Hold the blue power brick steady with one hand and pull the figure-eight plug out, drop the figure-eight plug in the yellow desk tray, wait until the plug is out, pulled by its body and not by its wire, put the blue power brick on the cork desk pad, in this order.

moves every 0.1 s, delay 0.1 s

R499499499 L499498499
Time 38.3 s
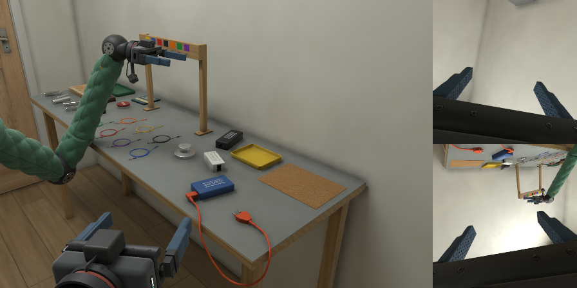C524 R475576350521507597403509521110e395616200 L469552518594511469531505595110e353654529

hold
Re500501502 L499499499e499499498
Re499500503 Le498498496
Re498498503 Le497497494
R499500499e497497503 Le496497492
Re496496503 Le495496490
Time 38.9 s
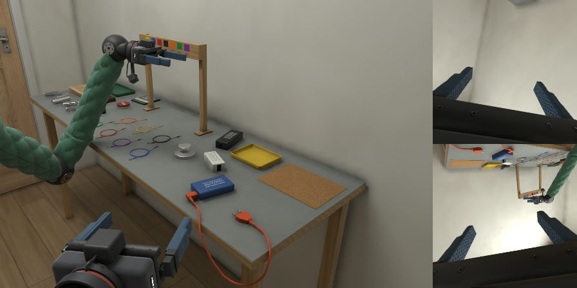C524 R475576349521507597403509521110e394615200 L469552518594511469531505595110e352653527

Re495495503 Le494495489
Re494493503 Le493494488
Re494492503 Le492493487
Re494493504 Le492492487
Re494493504 Le492492487
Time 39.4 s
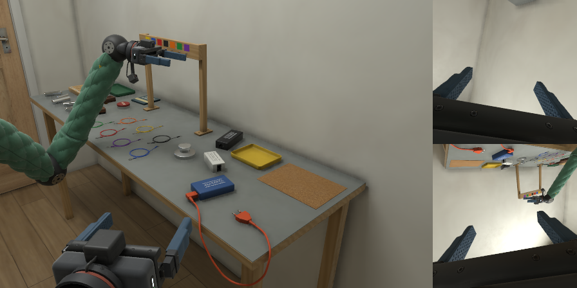C524 R475576349521507597403509521110e390610201 L469553518594511469531505595110e348650521

Re494492504 Le492491487
Re493492504 Le492491486
Re494492505 Le492490487
Re495493504 Le493491489
Re496494504 Le494491490
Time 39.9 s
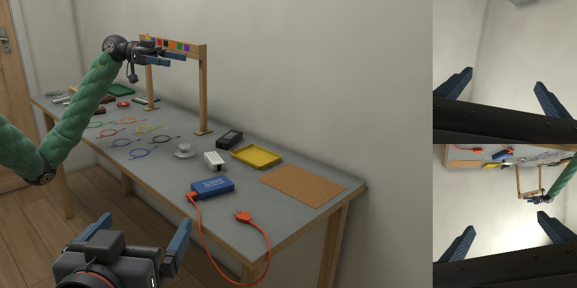C524 R475576349521507597403509521110e386605202 L469553518594511469531505595110e343646513

Re496495504 Le496492491
R499498499e497496504 Le497493493
Re499497503 L498497499
hold
hold
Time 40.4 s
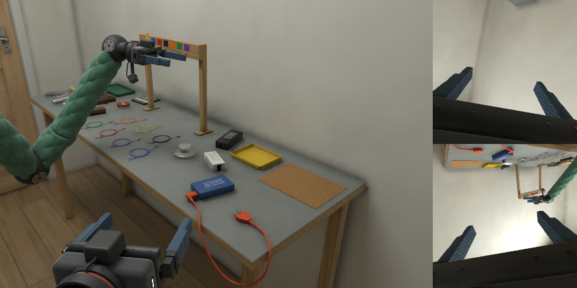C524 R475576349521507597403509521110e383602203 L469552518594511469531505595110e340642508

hold
hold
R499500507499497498500 L500501494504502500500
R501502514497494496500 L500506489509505500497
R503504521495491494500 L501510486512507501500
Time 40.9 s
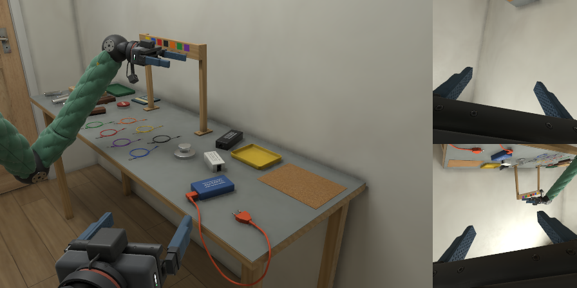C524 R475577352518508598402511517110e385602204 L469553516594512467533501594110e340642509

R503506524494490493500 L501512484514508501495
R503507526493489492500 L501513482515508501500
R503507525493489492500 L501512482515508501500
R503507526494488492500 L501512481515509502500
R503507525494489493500 L500512482515508502495
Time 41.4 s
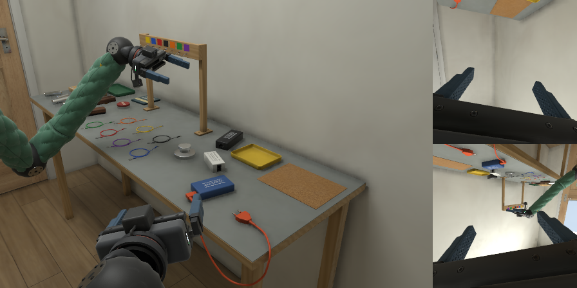C524 R478581365501518598403526496110e400606216 L471561508588524458547477585105e336638514

R503506525493489493500 L500512483515508501500
R503506524493489492500 L501512483515509501500
R504507525494489492500 L501512483515508501500
R504507525494488492500 L500513483515508502496
R504507525493488492500 L500512483515509502500
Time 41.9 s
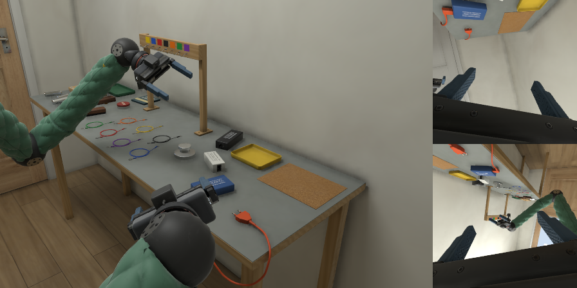C524 R480586380483531594412537472110e416606230 L472569499580539455560456567096e333631521

R504507524493489492500 L501512483515509501500
R504507524494490492500e528488528 L500512483515508501500
R504507524494489492500e528487530 L500512483515508501496
R504507523493489492500 L500512484515508501500
R504507524493489492500 L501513484515508501500
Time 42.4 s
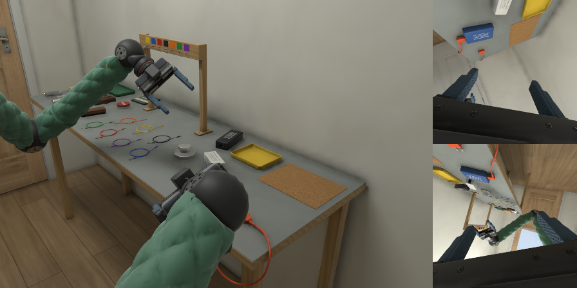C524 R483591394469545584426544449110e432601245 L473577490572554456570442542092e333622530

R505506524494489492500 L501512484515508501500
R505507523494489492497 L501512484515508502496
R505507524493489492500 L500512484515509502500
R505507524493489492500 L500512484515509501500e513479516
R505506523494489492500 L501512485515508501500e515479515
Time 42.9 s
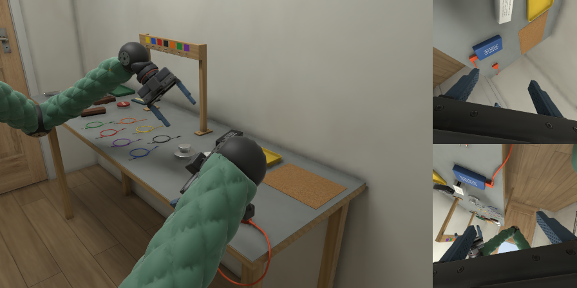C524 R486595408460560569446546429107e445594262 L474585482563568462576436513088e336611539

R505506524494489492500 L501511484515508501496
R505506523493489492500 L501511484515508501500
R505507523493489492500 L501512485515508501500
R506507523494489492500 L501511485515508502500
R506507523494489492500 L501511485515509502495
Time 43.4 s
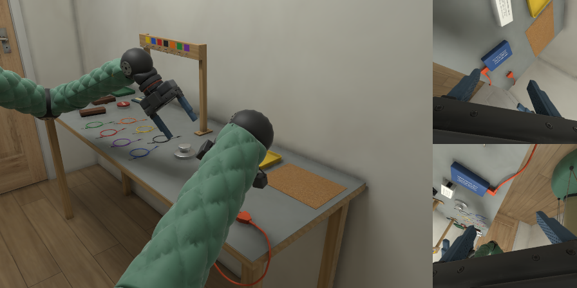C524 R490600421456573552470543415107e455586281 L476593474557578474577438483084e343598547

R506506523494489492500 L501511485515509501500
R506505523494489492500 L500511486514508501500
R506506523493489491500 L500510486514508501500
R506506523493489491500 L501510486515508501496
R507506523494489492500e508479543 L502511485515508501500
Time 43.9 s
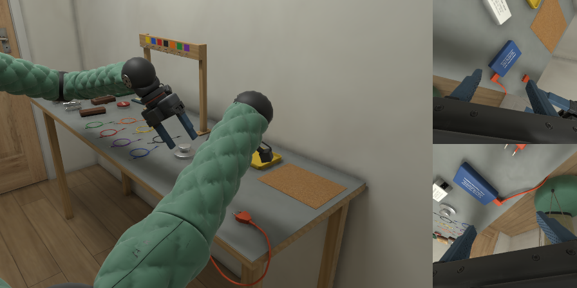C524 R494605434459585533495534406107e462576301 L477600466552585489573449454075e356583554

R507506522494489492500 L502511485514509501500
R507506523494489492500 L502511485515509501500
R506506523494489492500 L501510485515508501496
R507505524494489491500 L501510485515508502500
R507505523494489492500 L502510485515508502500
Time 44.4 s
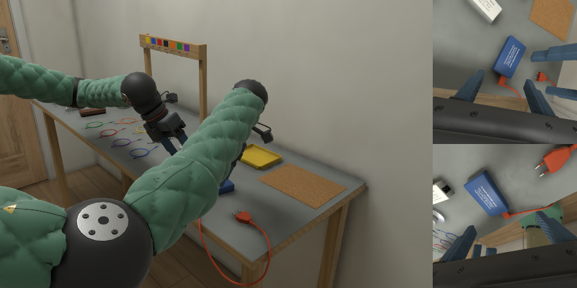C524 R498609448466593514520522405107e465566322 L479607459550587506565467431071e371587549

R507505524494489492500 L503510485515508501500
R508505524493489491497 L502511485515508501496
R507505523494489491500 L502510485515508501500
R507505522495489492500e489485547 L502509486514508501500
R505503517496491494500 L501507487511507501500
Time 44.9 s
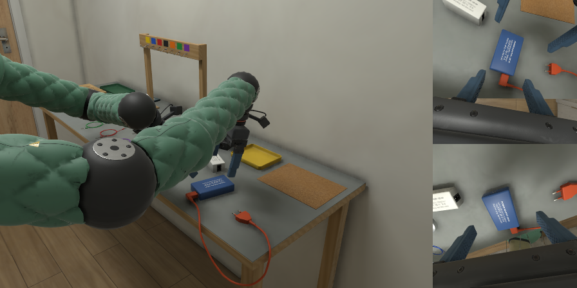C524 R503613461479598497542506409107e463557344 L480614451550584523553491416067e385595541

R503500511497495495500 L501504491508505501500e512501494
R501500504498498497500 L500501495504502500500e507498498
hold
R499498499 L498498499500500500500
hold
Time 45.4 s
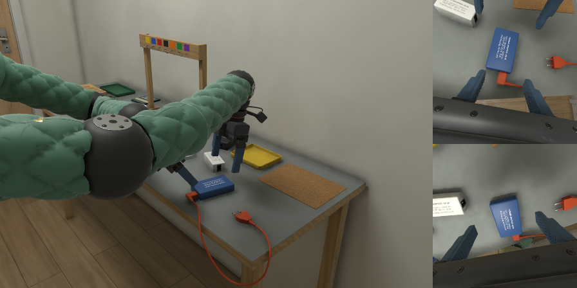C524 R505614465485598491549499413104e460553354 L481616448550582528549500413067e390597537

hold
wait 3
R498497498
L499497498
hold
L499498499
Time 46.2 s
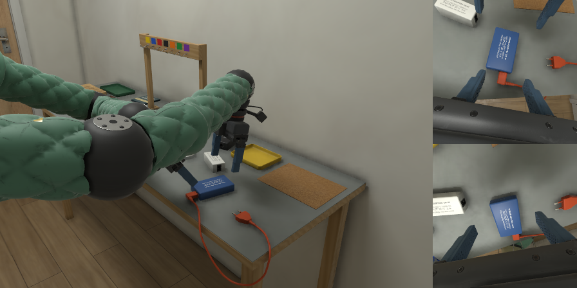C524 R505614465485599491548500413104e460553354 L481616448550582528549500413067e390596537

hold
R498500499501500500491 L499500499500500500482
R497507498 L501508500
R497516497500500500480 L503518502500501500469
R497523498 L504522503
R497525498500501500500 L503520503
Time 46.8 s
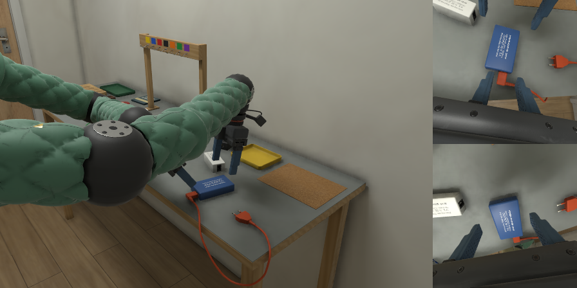C524 R504618465485599492548500413084e460555353 L482620449550582528548500412036e389597538

R497524497 L503516502
R497520497 L502511501
R497516498e494508511 L502509500
R497513498 L501508500
R498507499 L500504500
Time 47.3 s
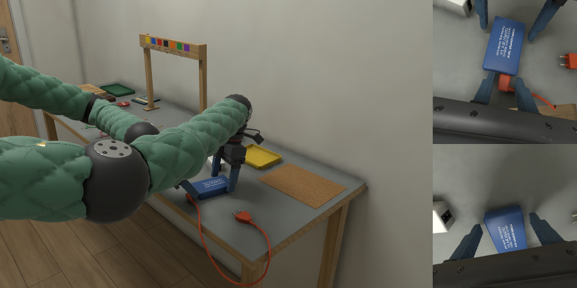C524 R503631464485598492548500412084e458562354 L484629450550582527548500412036e387598538

hold
hold
R499498499500500500460
R499498499500500500460
R499498499500500500460
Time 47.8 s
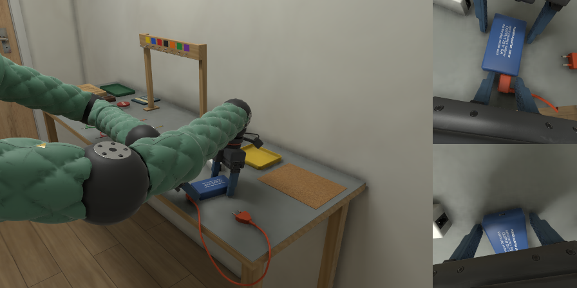C524 R503633464485598492548500412076e458563354 L484630450550582527548500412036e386598538

R499498499500500500460
R499498499500500500490 L499499499500500500464
R499498499500500500490
R499498499500500500490
hold
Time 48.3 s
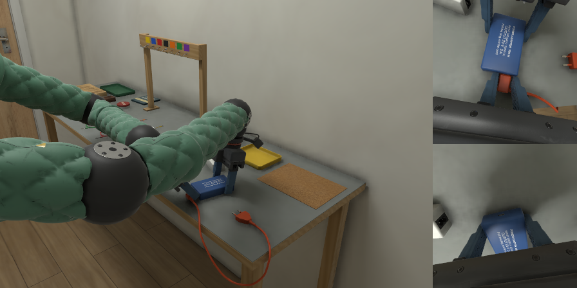C524 R503633464485598492548500412064e458563354 L484630450550582527548500412019e386598538

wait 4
L496498497
L492498495e498505499
L488498493e497505498
R501498499 L485498491e497504499
L482498489
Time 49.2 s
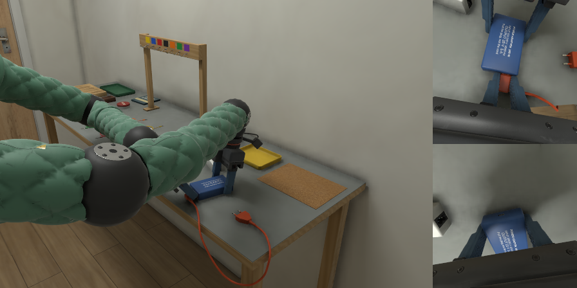C524 R502633464484598492547500412064e458563353 L483630450551581528548500412018e386599538

L479499487
L485498491
hold
hold
hold
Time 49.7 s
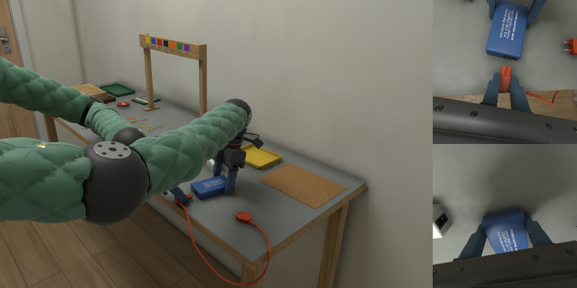C524 R503633464484598491548500412064e458563354 L477630447550582527548500412018e385600537

hold
hold
hold
R499498499500500499521
hold
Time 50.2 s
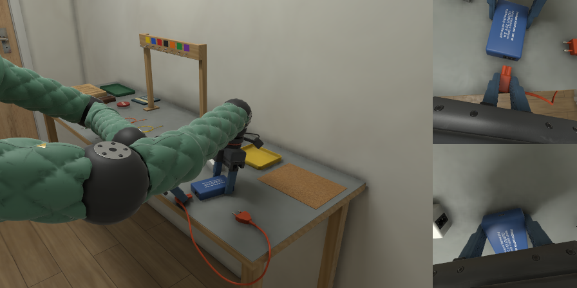C524 R503633464484598491548500412064e458563354 L477630447550582527548500412018e385600537

hold
hold
hold
hold
hold
R499489499
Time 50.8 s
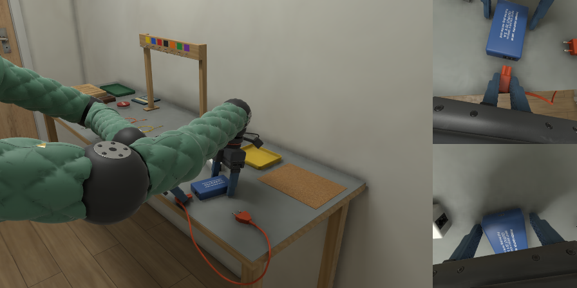C524 R503633464485598491548500412085e458563354 L477630447550582527548500412018e385600537

R500476500
R502465495501501499500
R502460486502501498500e509482486
R503462473502501496500
R503470461503501494500
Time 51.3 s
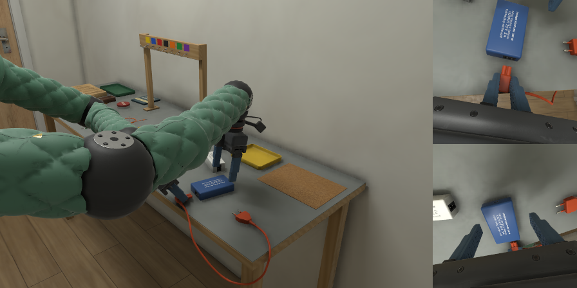C524 R505618460488599493547500412085e461557349 L477630447550582527548500412018e385600537

R503478455503502493500
R503479453503502492500
R502479453503502492500e508490449
R500479453503502492500
R497482453503502493500
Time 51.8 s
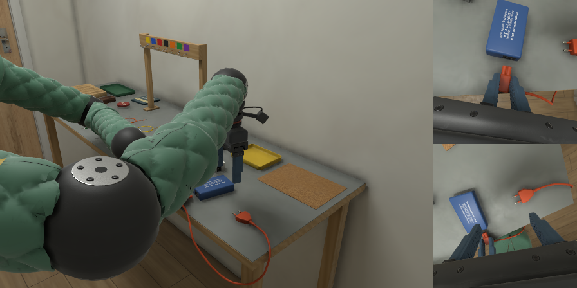C524 R506606436502600499544498410085e468551318 L477630447550582527548500412018e385600538

R494484452504503493500
R491487452504503492500 L499490499
R487489452503502492500e494497447 L499477498
R484492454503502493500e492496450 L502466492501501499500
R481493454503502492500 L506460482501503498500
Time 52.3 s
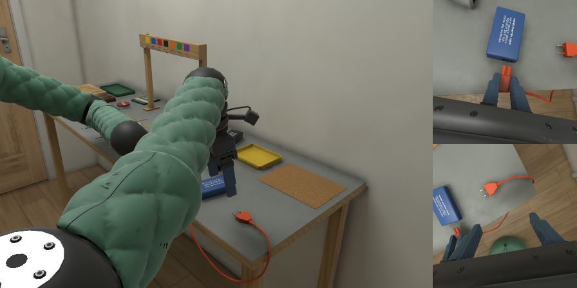C524 R502599410518598506539498408085e467548286 L477624446551582527547500412018e386599538

R480495454503502492500 L510459475502504497500
R479496455503502493500 L512459471502505496500e535508476
R479496455503502493500 L512460470501505496500e535508474
R479495454503502493500 L512459469501505496500e539504472
R479495454503502493500 L512459469502505497500e541500472
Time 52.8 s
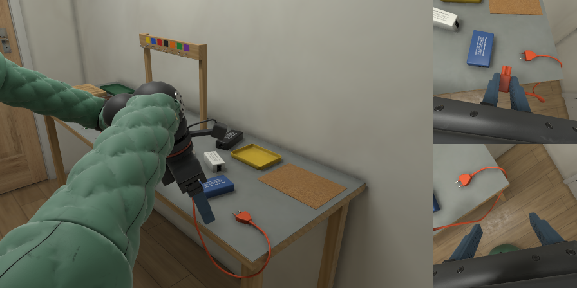C524 R491597386533594511536499407085e459547257 L483603432557578524540499408018e402601528

R479495455503502492500 L512459469502505497500e540498471
R479495456503502492500 L512460471501504496500e537495472
R478496455503502493500 L513460472501505496500e538485477
R479496456503502493500 L516460475502505496500e538475482
R480495456503502492500 L521458478501505496500e535474483
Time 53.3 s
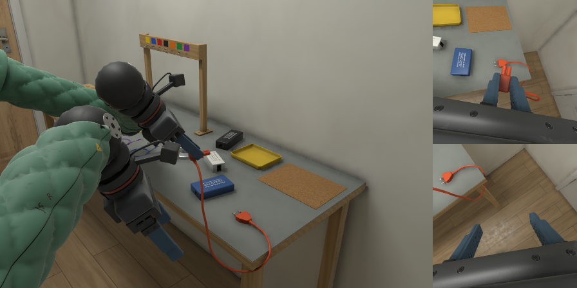C524 R480595361547587515532500405085e444548230 L491581416565573521531500405018e424598513

R482496462502502494500 L524459483501505497500e530466491
R486497471502502495500 L527458488501505496500e527447504
R492497484 L530459494500506496500e520438513
R496498494 L532461498500506496500e514436515
L533461500500505496500e510435515
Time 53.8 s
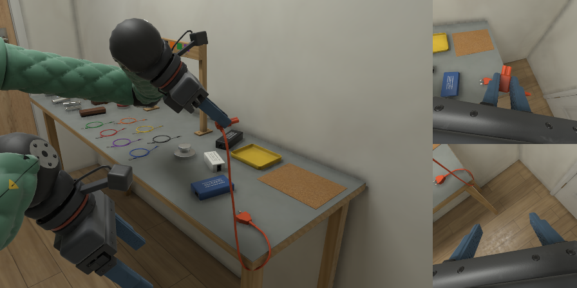C524 R473594345555582517529500404085e428548212 L506559409571568517522501402018e440573512

L532461501500505497500e508449507
L527466500500505497500e506472500
R499499500 L520474500
L511485500500502498500
L504494500
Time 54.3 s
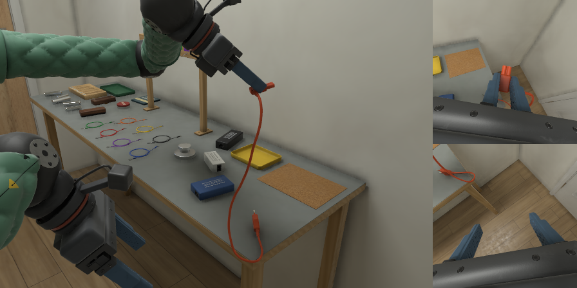C524 R473594345555582517529500404085e428548212 L521543409575565512515500401018e445550515

hold
L498498500
L498498500
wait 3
R499499501
hold
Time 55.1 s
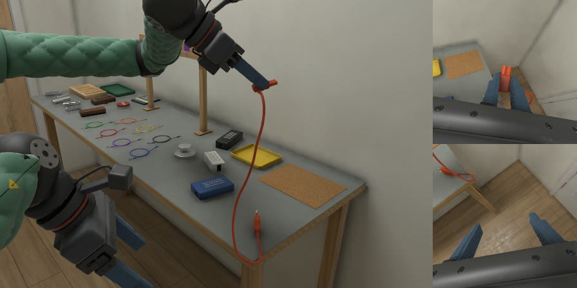C524 R473594345555582517529500404085e428548212 L521542409576564511514500401018e445549515

hold
L499499503
L500501514
L502504526
L504507537
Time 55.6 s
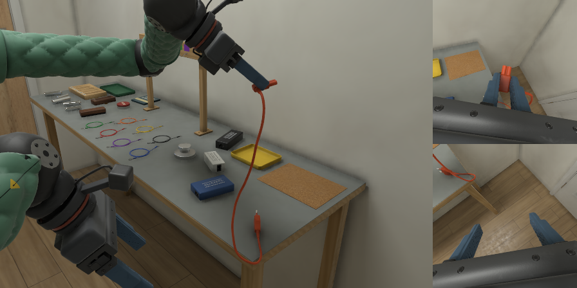C524 R473594345555582517529500404085e428548212 L522543411576564512515501401018e443549518

L505510545
L506511549
L506510548
L506512546
R499499499 L505514546
